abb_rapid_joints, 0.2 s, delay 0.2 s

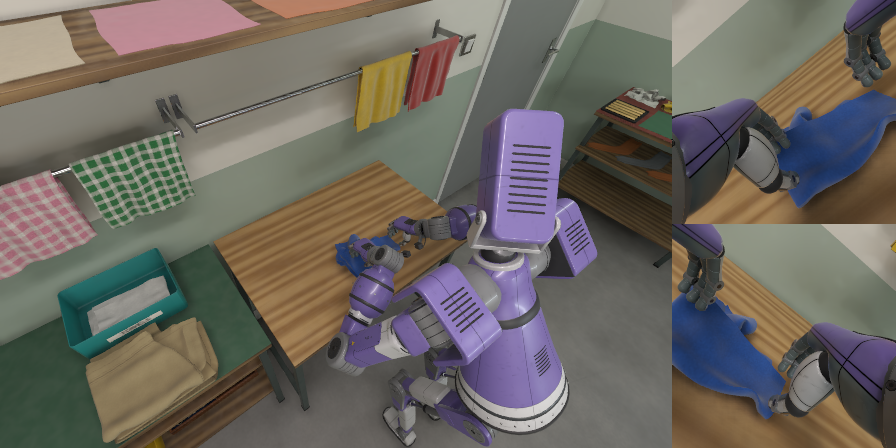R joints 65 46 -69 134 10 -84 71, 436 -94 79, 16 1 -99, 98 10 17, 34, tips 15 22 124, 21 71 125, 4 71 125, -13 72 122. L joints 45 30 -48 132 0 -90 51, 436 67 80, 17 -1 -99, -98 9 -17, 34, tips 15 -22 124, 21 -71 126, 4 -72 125, -13 -72 122. Torso joints 436. Base. Camera -60 556 1052, 53 -39 -75, -57 -82 2
T_ROB_R: MoveAbsJ [64.8,46.2,-68.7,134.0,9.6,-84.0,70.7], vmax, fine, tool0;
T_ROB_R: g_MoveTo 33.7;
T_ROB_R: Set_thumb [14.7,22.5,124.5];
T_ROB_R: Set_index [20.9,71.2,125.2];
T_ROB_R: Set_middle [3.9,71.0,125.4];
T_ROB_R: Set_ring [-12.5,71.7,121.6];
T_ROB_L: MoveAbsJ [45.3,30.0,-48.0,132.5,0.0,-90.0,50.5], vmax, fine, tool0;
T_ROB_L: g_MoveTo 34.0;
T_ROB_L: Set_thumb [14.7,-22.4,124.4];
T_ROB_L: Set_index [20.8,-71.3,125.8];
T_ROB_L: Set_middle [3.8,-71.5,125.1];
T_ROB_L: Set_ring [-12.5,-71.5,121.6];
Set_torso [435.7];
Set_base [0.0,0.0,0.0];

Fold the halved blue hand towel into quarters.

T_ROB_R: MoveAbsJ [74.7,46.3,-60.9,130.2,33.8,-87.8,61.3], vmax, fine, tool0;
T_ROB_R: g_MoveTo 39.1;
T_ROB_R: Set_thumb [14.7,19.7,124.4];
T_ROB_R: Set_index [20.9,73.4,125.2];
T_ROB_R: Set_middle [3.9,73.7,125.4];
T_ROB_R: Set_ring [-12.6,74.0,121.6];
T_ROB_L: MoveAbsJ [56.4,26.9,-40.1,128.7,19.8,-101.7,43.1], vmax, fine, tool0;
T_ROB_L: g_MoveTo 39.2;
T_ROB_L: Set_thumb [14.7,-20.3,124.4];
T_ROB_L: Set_index [20.8,-73.5,125.8];
T_ROB_L: Set_middle [3.8,-73.1,125.1];
T_ROB_L: Set_ring [-12.5,-74.2,121.6];
